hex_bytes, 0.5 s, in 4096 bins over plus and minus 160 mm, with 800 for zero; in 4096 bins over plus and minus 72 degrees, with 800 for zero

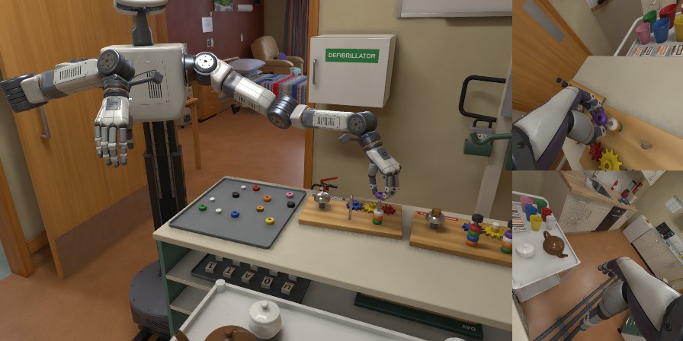R -332 312 874, 0 100 0, 12 0 -99, 96, tips 15 -12 123, 21 106 124, 4 106 125, -13 107 122, -28 104 102. L 370 510 1020, 0 100 0, -57 0 82, 21, tips 15 -29 124, 24 -66 125, 6 -64 125, -11 -43 56, -22 -42 50. Base. Camera 640, -1 39 92, 100 2 0

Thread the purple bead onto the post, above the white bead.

8008008008008008000008008008008008008008008008008008008008008008007D980480E800800800EF5800800800800800800800800800800800800800800800800800800
